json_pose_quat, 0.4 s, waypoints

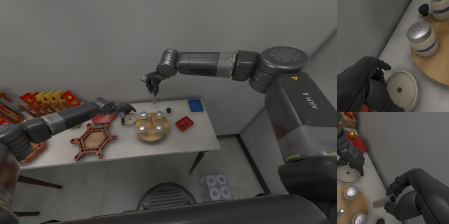R 554 20 237, 0 0 -100, 82 57 0, 13, tips 15 32 125, 24 59 125, 6 61 125, -10 43 56, -22 42 51. L 561 196 33, 0 0 -100, -82 57 0, 72, tips 15 12 123, 16 -105 124, 6 -44 75, -10 -40 66, -22 -39 60. Base. Head -6 50. Camera 75 -6 653, 63 -6 -78, -10 -99 0
{"right": {"position": [0.554, 0.020, 0.237], "rotation": [0.002, 0.463, 0.886, 0.002], "gripper": 0.013, "thumb": [0.015, 0.032, 0.125], "index": [0.024, 0.059, 0.125], "middle": [0.006, 0.061, 0.125], "ring": [-0.010, 0.043, 0.056], "little": [-0.022, 0.042, 0.051]}, "left": {"position": [0.561, 0.196, 0.033], "rotation": [0.001, -0.464, 0.886, 0.001], "gripper": 0.072, "thumb": [0.015, 0.012, 0.123], "index": [0.016, -0.105, 0.124], "middle": [0.006, -0.044, 0.075], "ring": [-0.010, -0.040, 0.066], "little": [-0.022, -0.039, 0.060]}, "base": [0.000, 0.000, 0.000], "head": [-0.100, 0.876]}

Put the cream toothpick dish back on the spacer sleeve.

{"right": {"position": [0.484, 0.046, 0.244], "rotation": [-0.001, 0.462, 0.887, 0.000], "gripper": 0.001, "thumb": [0.016, 0.046, 0.120], "index": [0.022, 0.052, 0.123], "middle": [0.006, 0.054, 0.122], "little": [-0.021, 0.041, 0.051]}, "left": {"position": [0.561, 0.196, 0.034], "rotation": [0.001, -0.460, 0.888, 0.001], "index": [0.015, -0.105, 0.124], "little": [-0.021, -0.039, 0.060]}, "head": [-0.099, 0.874]}
